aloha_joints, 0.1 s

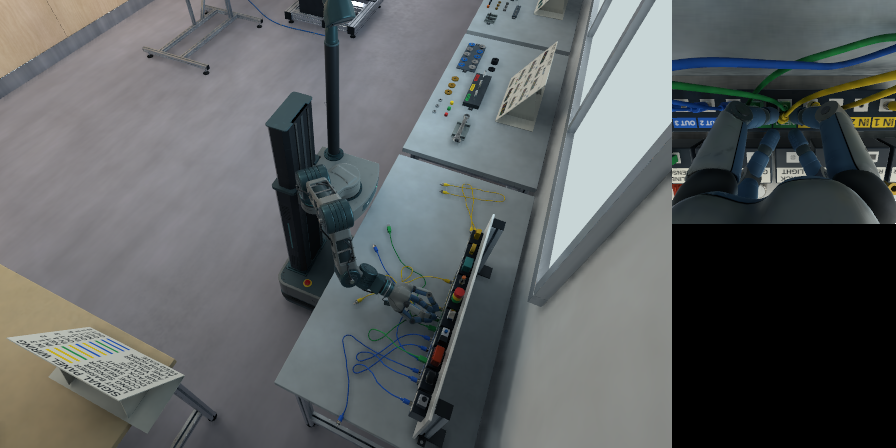R joints 109 -64 61 100 -55 -34 -98, 558 -377 87, 97 -1 -26, 19 70 68, 25, tips 0 -22 158, 22 0 157, 0 22 158, -22 0 157. Torso joints 578. Base. Camera 505 -1027 1385, -25 54 -81, 91 41 -1
[1.902, -1.110, 1.069, 1.738, -0.961, -0.598, -1.715, 0.16, 0.000, -0.022, 0.158, 0.022, 0.000, 0.157, 0.000, 0.022, 0.158, -0.022, 0.000, 0.157, 0.578, 0.000, 0.000, 0.000]

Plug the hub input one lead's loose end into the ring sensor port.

[1.895, -1.107, 1.066, 1.736, -0.957, -0.598, -1.709, 0.16, 0.000, -0.022, 0.158, 0.021, 0.000, 0.157, 0.000, 0.022, 0.158, -0.022, 0.000, 0.157, 0.578, 0.000, 0.000, 0.000]
